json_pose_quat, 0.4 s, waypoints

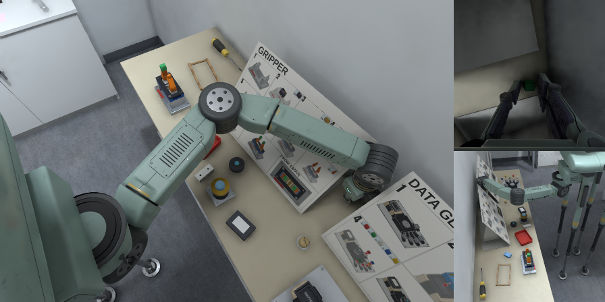R 834 -162 25, 22 -5 -97, 96 -16 22, 32. Base. Camera 370 -206 784, 25 42 -87, 86 -51 0
{"arm": {"position": [0.834, -0.162, 0.025], "rotation": [0.091, 0.758, 0.643, 0.065], "gripper": 0.032}, "base": [0.000, 0.000, 0.000]}

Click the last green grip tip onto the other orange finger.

{"arm": {"position": [0.834, -0.162, 0.026], "rotation": [0.091, 0.760, 0.640, 0.064], "gripper": 0.007}}
